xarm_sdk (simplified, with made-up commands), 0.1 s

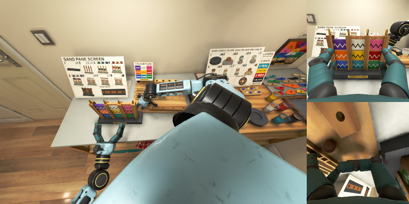R 437 -298 25, 38 12 -92, -30 95 0, 54, tips 19 -91 115, 19 -21 85, -19 43 131, -19 -44 131. L 398 -54 149, 65 -75 9, -75 -66 0, 110, tips 19 63 131, 19 -63 131, -19 -63 131, -19 63 131. Base. Head -49 55. Camera 100 -55 659, 38 -43 -82, -75 -66 0
right.set_servo_cartesian([437.3, -298.5, 25.1, 179.9, 23.2, -162.6])
right.set_gripper_position(411)
right.move_thumb(19.0, -91.5, 115.1)
right.move_index(18.6, -21.3, 85.0)
right.move_middle(-18.6, 43.4, 131.1)
right.move_ring(-18.6, -43.8, 131.4)
left.set_servo_cartesian([398.2, -54.4, 149.2, -0.5, -85.1, 131.5])
left.set_gripper_position(836)
left.move_thumb(18.6, 63.1, 131.4)
left.move_index(18.6, -63.0, 131.0)
left.move_middle(-18.6, -63.2, 131.2)
left.move_ring(-18.6, 63.1, 130.9)
base.move(0.0, 0.0, 0.0)
head.move(-48.5, 55.3)

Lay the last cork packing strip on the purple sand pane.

right.set_servo_cartesian([437.9, -298.8, 47.0, 179.8, 23.2, -162.6])
right.set_gripper_position(415)
right.move_thumb(19.4, -92.9, 114.2)
right.move_index(18.6, -21.4, 85.0)
right.move_middle(-18.6, 43.0, 131.1)
right.move_ring(-18.6, -43.4, 131.4)
left.set_servo_cartesian([398.3, -54.1, 149.1, -0.6, -85.1, 131.6])
left.set_gripper_position(834)
left.move_index(18.6, -63.1, 130.6)
left.move_middle(-18.6, -62.9, 130.6)
left.move_ring(-18.6, 62.8, 131.0)
base.move(0.0, 0.1, 0.0)
